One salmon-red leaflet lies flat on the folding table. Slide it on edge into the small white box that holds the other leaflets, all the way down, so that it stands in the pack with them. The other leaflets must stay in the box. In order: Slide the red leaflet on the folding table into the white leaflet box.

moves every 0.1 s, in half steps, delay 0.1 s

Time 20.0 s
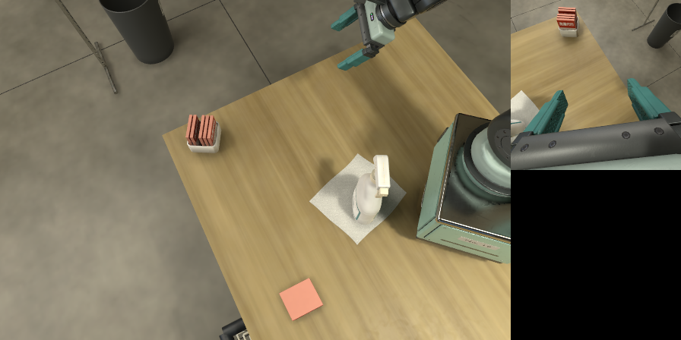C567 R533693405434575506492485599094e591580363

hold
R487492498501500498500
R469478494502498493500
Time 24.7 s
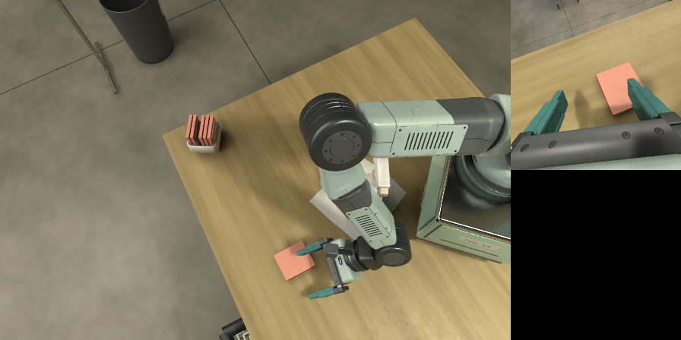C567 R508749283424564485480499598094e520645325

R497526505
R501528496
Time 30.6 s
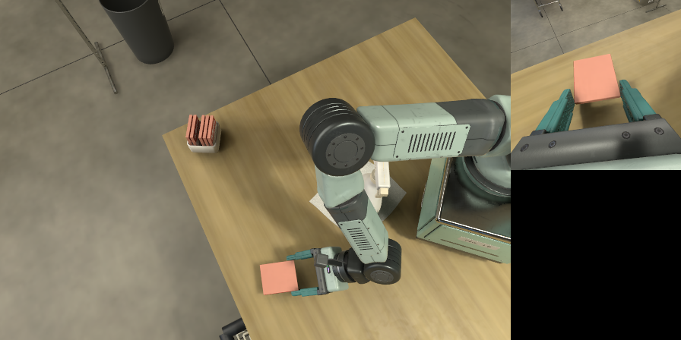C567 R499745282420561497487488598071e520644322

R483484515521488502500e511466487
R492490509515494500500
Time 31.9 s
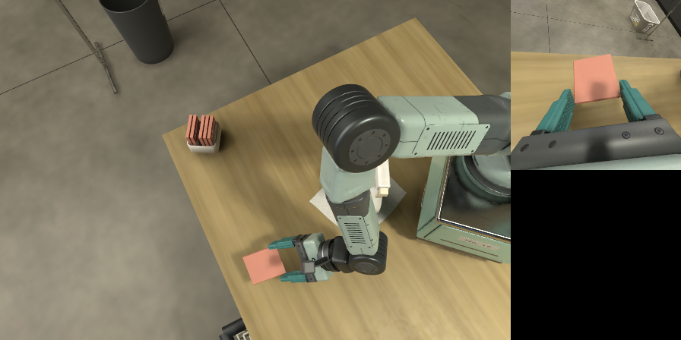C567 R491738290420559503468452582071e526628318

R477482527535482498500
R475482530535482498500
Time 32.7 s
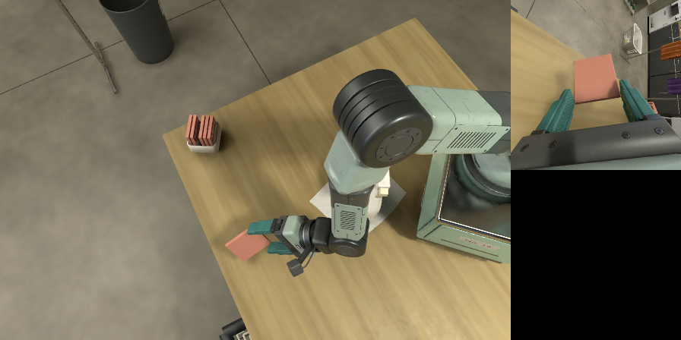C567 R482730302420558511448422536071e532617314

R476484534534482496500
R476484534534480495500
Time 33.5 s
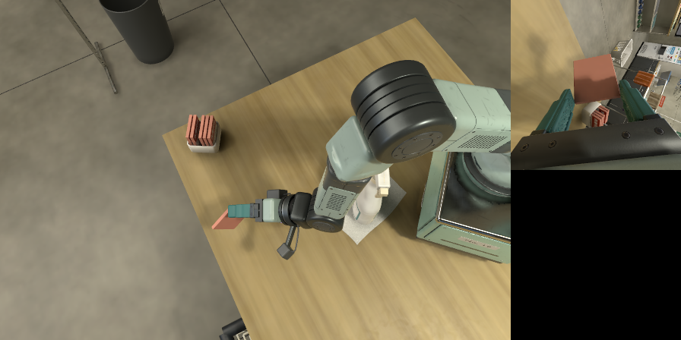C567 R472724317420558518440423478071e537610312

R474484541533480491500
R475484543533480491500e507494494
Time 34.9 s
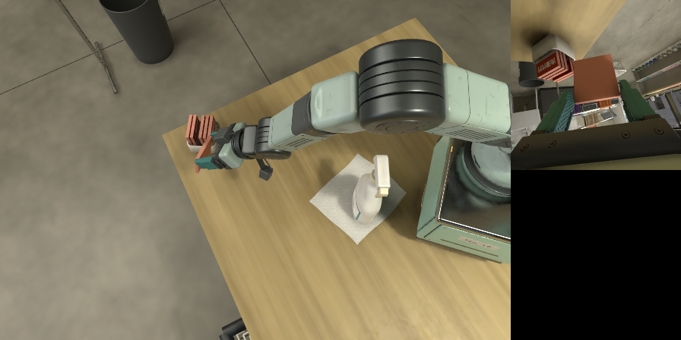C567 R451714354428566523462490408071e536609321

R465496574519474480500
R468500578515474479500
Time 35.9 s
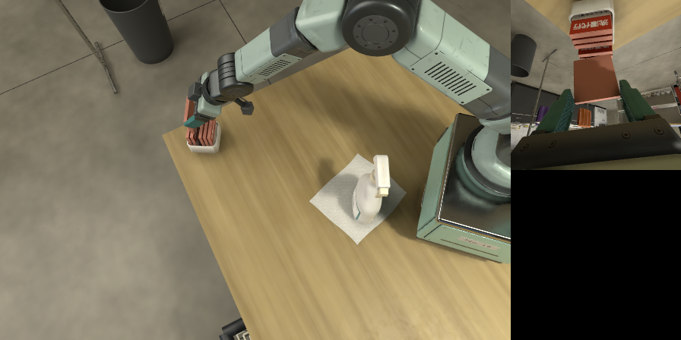C567 R440714380440578515490512401071e537615358

R504510491
R504514493
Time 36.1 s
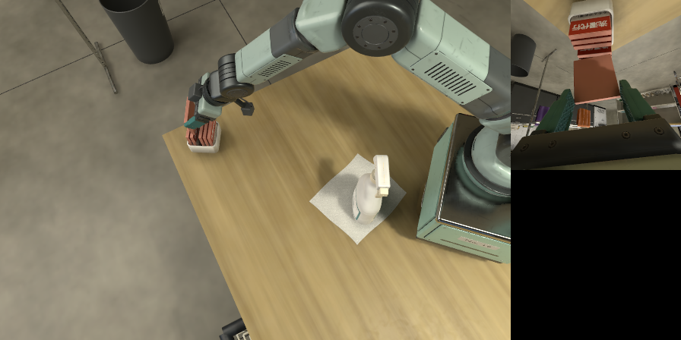C567 R441714380440579515491512401071e537615358

R501514498
R500522500
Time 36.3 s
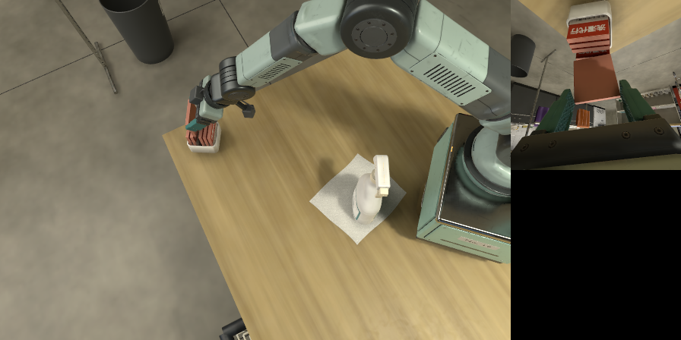C567 R441716379440579515491512401071e536615357

R500534500
R500548500
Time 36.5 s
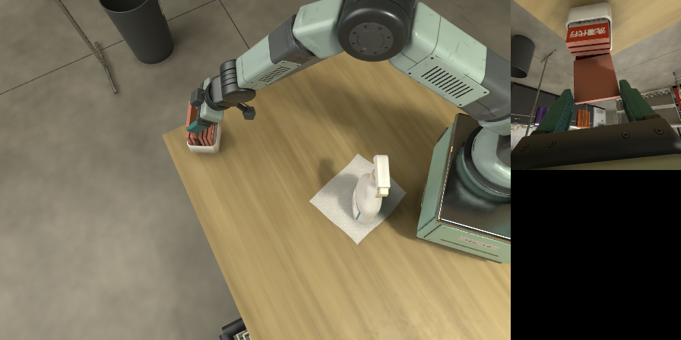C567 R441718379440579515491512401071e535616357

R500556500
R500560500
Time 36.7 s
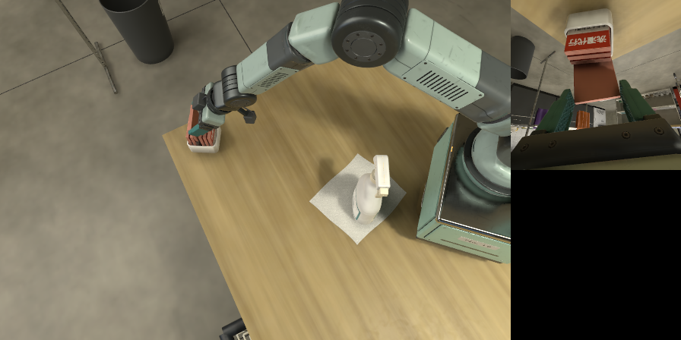C567 R441724379440579515491512401071e533619356

R501554502
R501542502
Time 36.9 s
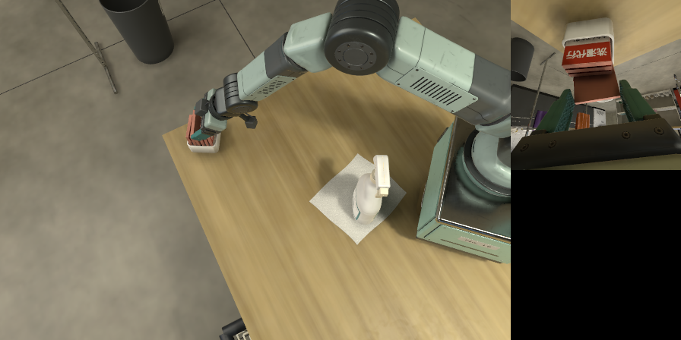C567 R441730379440579515491512401071e531624356

R500526500
R500514500
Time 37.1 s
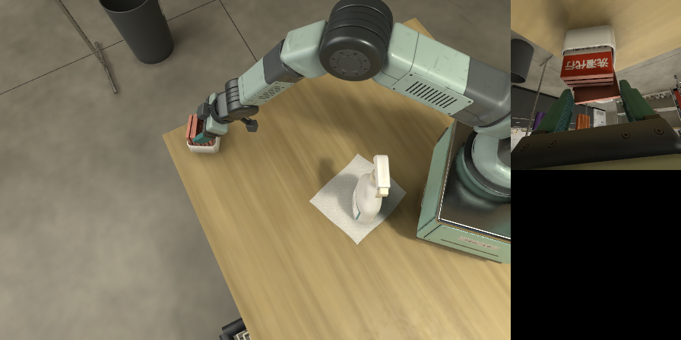C567 R441734379440579515491512401071e529627356

hold
hold
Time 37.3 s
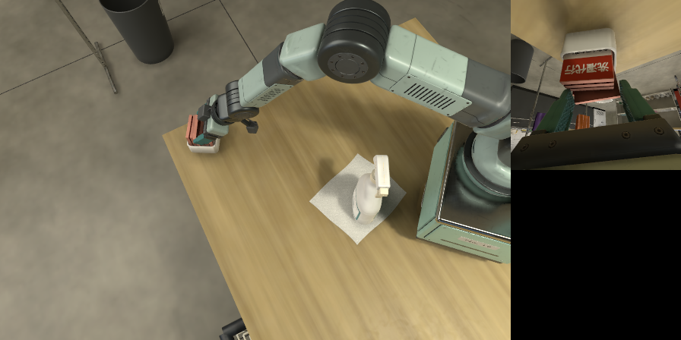C567 R441735379440578515491512401071e528628355

R500500500499500498513
hold
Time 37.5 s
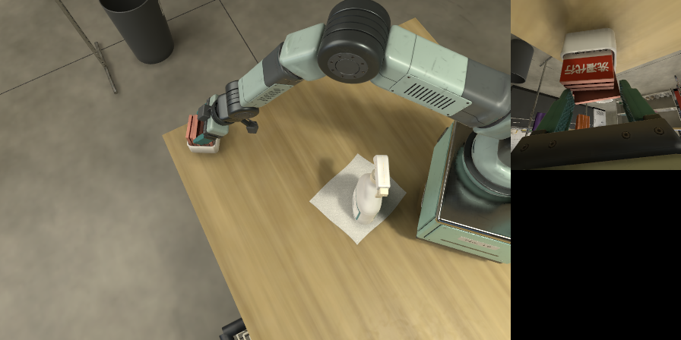C567 R441735379440579515491512401071e528628355

hold
hold
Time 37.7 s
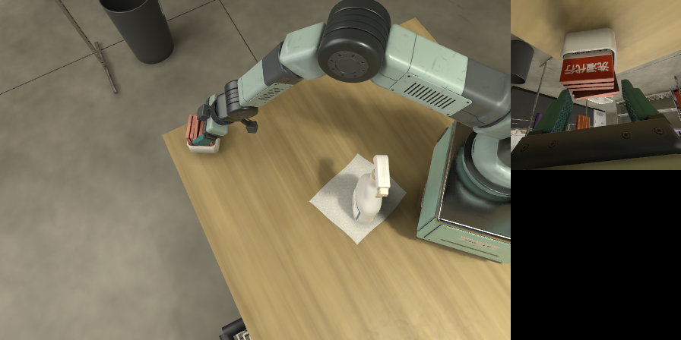C567 R441735379440579515491512401083e529628356

R502498499500500500510
R504486499
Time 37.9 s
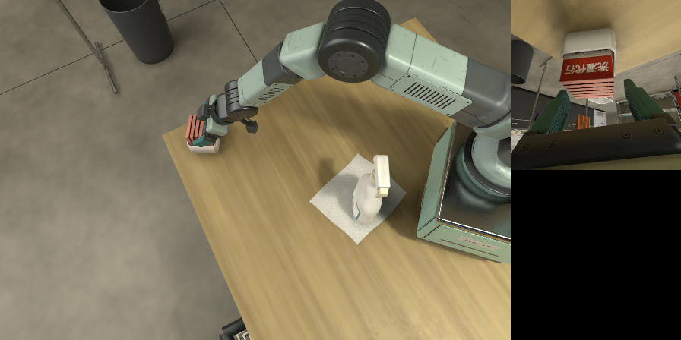C567 R441735379440579515491512401091e529628356

R505470496
R510442493
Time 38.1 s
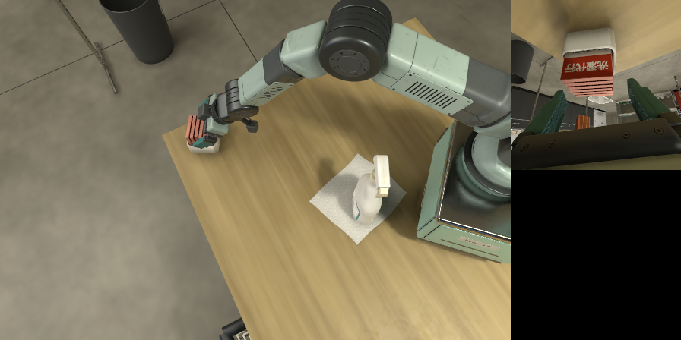C567 R441733379440579515491512401094e529627356

R516424489
R516422489
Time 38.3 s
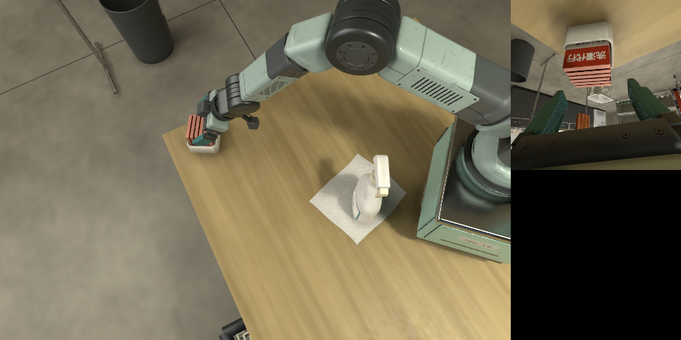C567 R443726378440579515491512401094e531623355

R512440492
R507466496
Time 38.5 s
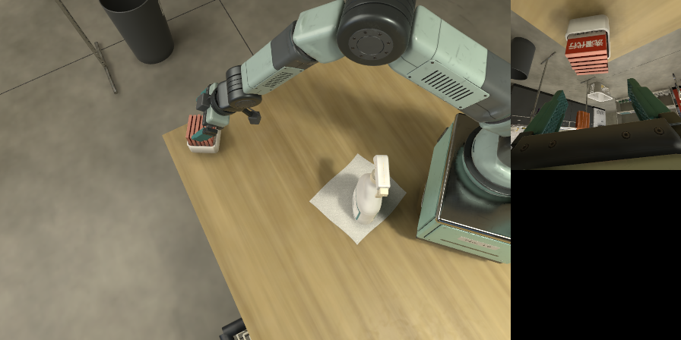C567 R444719377440579515491512401094e535616354

R502488499
hold
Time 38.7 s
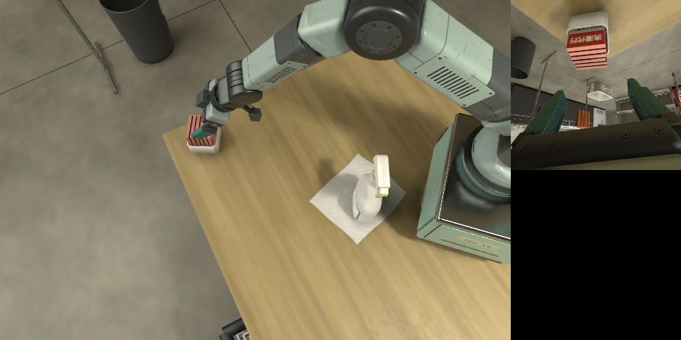C567 R445716377440579515491512401094e537613354

hold
hold
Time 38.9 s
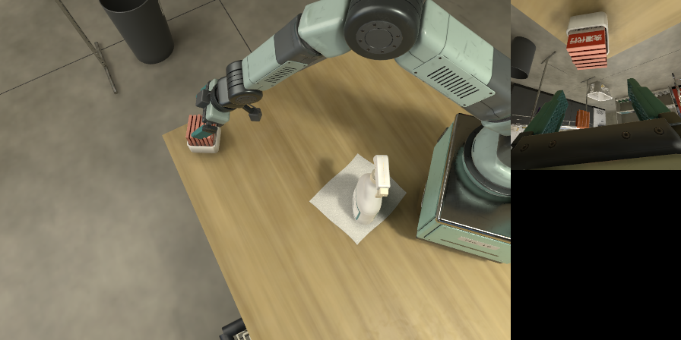C567 R445716377440579515491512401094e537613354

hold
hold
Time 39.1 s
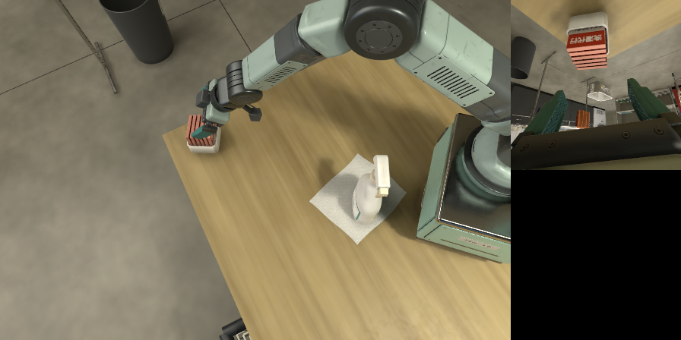C567 R445716377440579515491512401094e537613354

hold
hold
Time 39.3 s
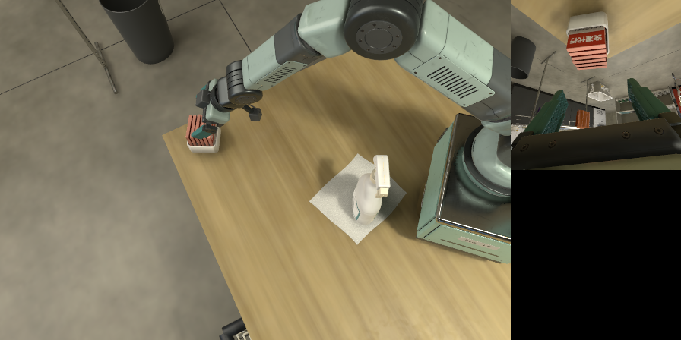C567 R445716377440579515491512401094e537613354

hold
hold
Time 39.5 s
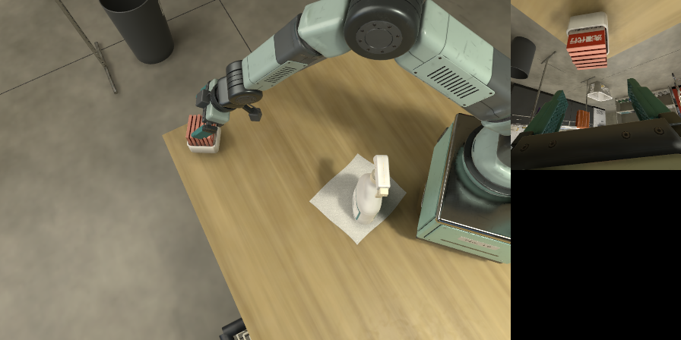C567 R445716377440579515491512401094e537613354

done
